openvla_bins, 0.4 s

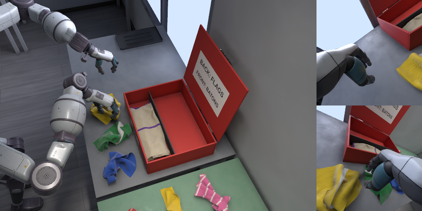R -266 35 1451, 1 62 78, 98 14 -12, 36, tips 21 30 153, 30 86 154, 6 87 154. L -298 -206 1628, 0 62 78, -95 25 -20, 40, tips 21 -28 153, 29 -88 155, 6 -89 154. Base. Camera 1254, 0 -63 -78

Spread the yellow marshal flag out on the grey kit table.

121 129 125 135 126 104 58 128 132 128 128 125 128 128 125 127 128 128 128 128 128 128 86 128 128 128 128 128 128 128 128 128 128 128 128
